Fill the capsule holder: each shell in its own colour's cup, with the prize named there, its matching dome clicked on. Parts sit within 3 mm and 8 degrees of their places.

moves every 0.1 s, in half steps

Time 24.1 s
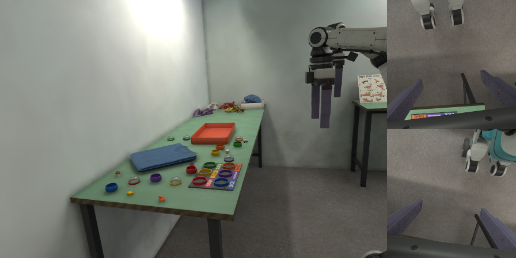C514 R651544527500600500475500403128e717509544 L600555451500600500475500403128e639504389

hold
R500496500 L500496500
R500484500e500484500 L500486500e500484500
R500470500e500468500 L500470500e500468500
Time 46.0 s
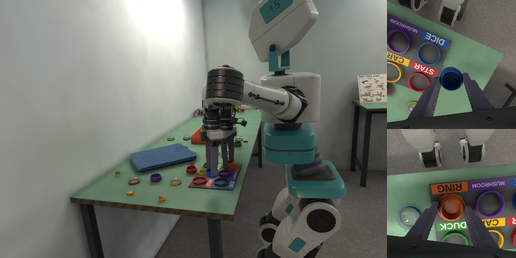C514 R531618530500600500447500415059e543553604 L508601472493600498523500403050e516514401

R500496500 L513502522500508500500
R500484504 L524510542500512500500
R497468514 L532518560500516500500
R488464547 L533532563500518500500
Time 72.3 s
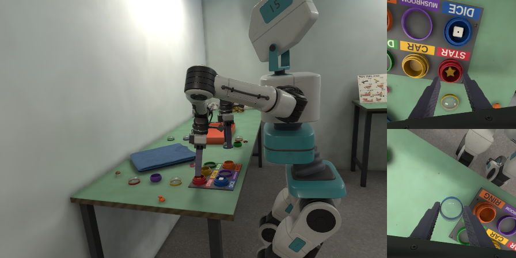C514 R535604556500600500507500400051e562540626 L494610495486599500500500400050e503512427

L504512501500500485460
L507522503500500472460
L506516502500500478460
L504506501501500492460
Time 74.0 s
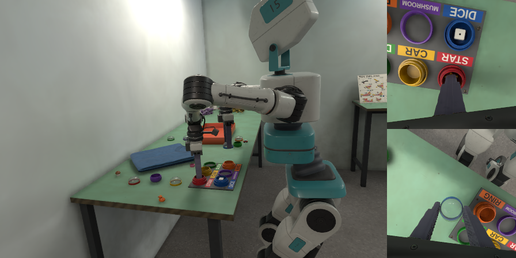C514 R535604556500600500507500400051e562540626 L495618496500600500498500400000e500518428

L501502498500524500500
L499502497500528500500
L499502497500526500500
L500502500500516500500
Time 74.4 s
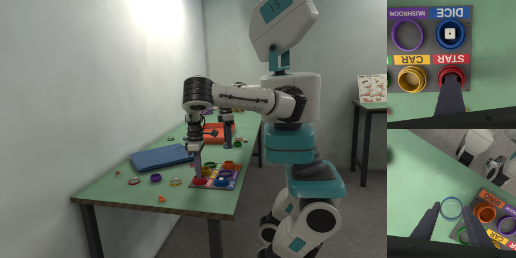C514 R535604556500600500507500400051e562540626 L495618496500600500481500402000e500519427

L500498500
L500482500
L500464500500500500540e508476497
L500466500500500500540
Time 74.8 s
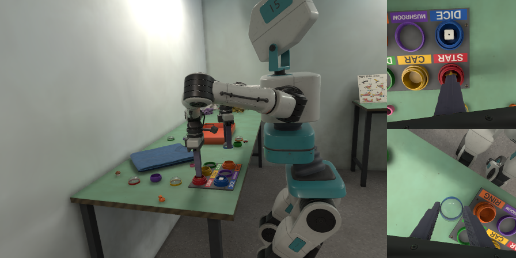C514 R535604556500600500507500400051e562540626 L495614496500600500479500402000e501517427

L500478500500500500540
L500488500500500500540
L500496500
hold
hold
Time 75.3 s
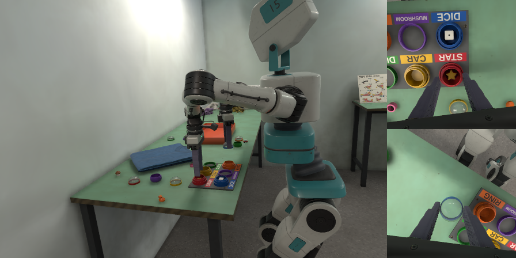C514 R535604556500600500507500400051e562540626 L495611496500600500478500402050e502515426

hold
hold
R498500488 L497488497
R493500474 L489476489500498500500
R488500450 L467468470500494500500
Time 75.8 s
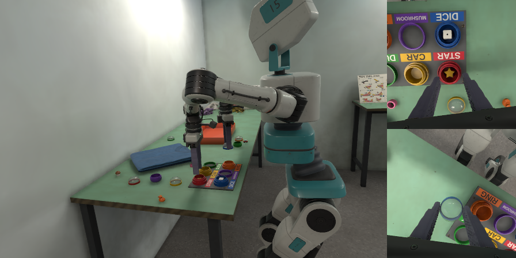C514 R534604552500600500507500400051e559540624 L493607494500600500479500402050e502514425

R483500429 L447470449500490500500
R479500408 L432480432500486500500
R477500396 L425492425500486500500
R477500392 L422498421498486499500e517510464
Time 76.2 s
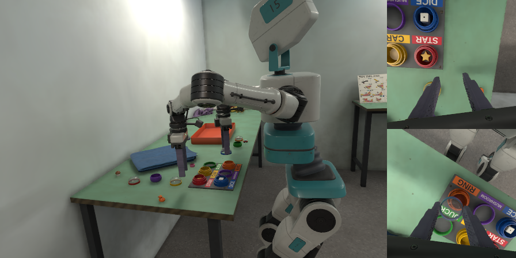C514 R528604532501600501507501400051e544540608 L477604479500600501489501401050e506516414

R475500391 L422502421498484499500e513508473
R474500393 L421500423499484502500e511508478
R474500393 L422500421499484502500
R477502392 L422500421499486502500
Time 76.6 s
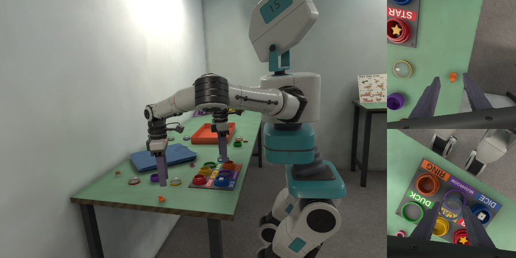C514 R522604508501600501507501400051e533540585 L459604463501600500501500400050e509518409

R476506393 L423500424499486502500
R477518407 L426500427497486501500
R482528426 L433500436497486501500
R488530454 L451500455499490502500
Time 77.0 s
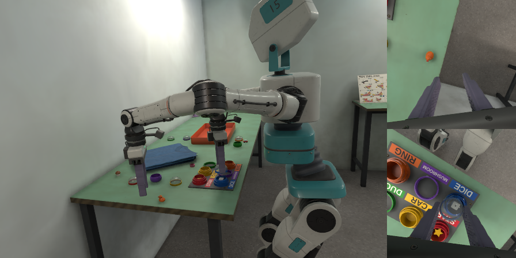C514 R518608490501600501507501400051e530541565 L444604448501600500512500401050e507522410

R493524480 L470500473
R498514495 L486500488499498502500
R500506500500500500500 L497500497
hold
